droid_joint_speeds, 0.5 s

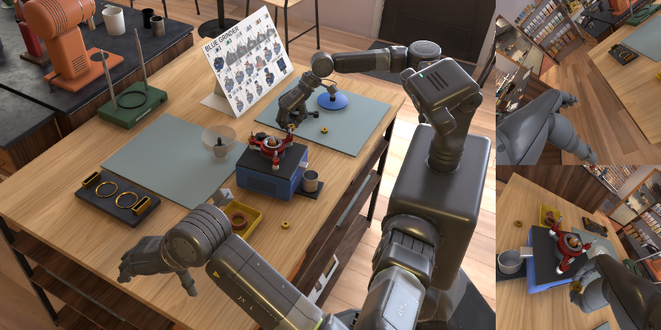R joints 100 72 -100 99 109 -54 -30, 472 -325 154, 0 -1 -100, 64 77 -1, 16, tips 16 33 123, 24 63 125, 6 64 125, -10 43 55, -22 42 50. L joints 11 109 18 93 107 -78 9, 397 486 409, 0 0 -100, -100 0 0, 96, tips 15 12 123, 21 -106 124, 4 -106 125, -13 -107 122, -28 -104 102. Torso joints 295. Base. Camera 27 858 1142, 34 -65 -68, -90 -44 -2

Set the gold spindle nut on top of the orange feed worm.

[-0.05, -0.71, 0.26, -0.75, 0.57, -0.99, -1.41, 0.99, 0.000, 0.000, 0.000, 0.000, 0.000, 0.000, 0.000, 0.000, 0.000, 0.000, 0.000, 0.000, 0.000, 0.000, 0.000, 0.00, -0.02, -0.01, 0.02, -0.02, 0.01, 0.01, 0.00, 0.000, 0.000, 0.000, 0.000, 0.000, 0.000, 0.000, 0.000, 0.000, 0.000, 0.000, 0.000, 0.000, 0.000, 0.000, 0.008, 0.000, 0.000, 0.000]
